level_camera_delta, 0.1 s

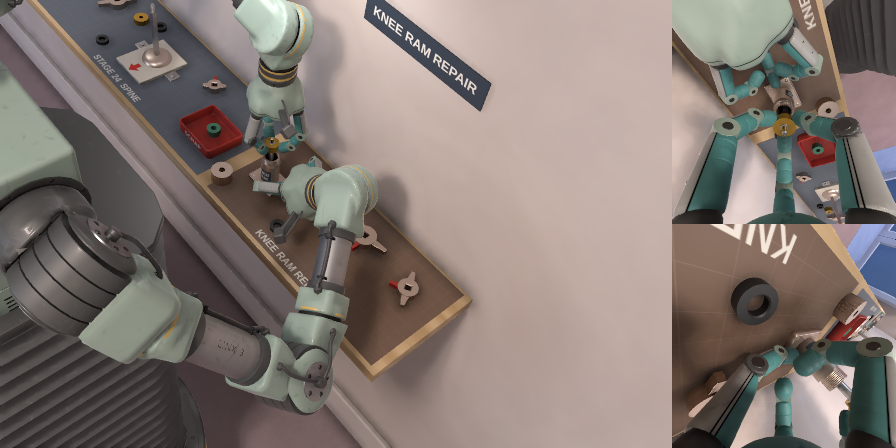R 28 985 827, -38 72 58, -41 -69 59, 17, tips 0 11 140, 16 10 109, -16 9 109. L 3 891 857, 0 100 0, -71 0 -71, 21, tips 0 19 146, 16 -9 145, -16 -9 145. Base. Camera 1814, 10 79 61, 99 -12 0

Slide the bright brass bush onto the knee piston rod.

R499521499496500499516t500453518i500500501m500500500 L501519500500500500485t500492497i491507495m507505496 B500500500
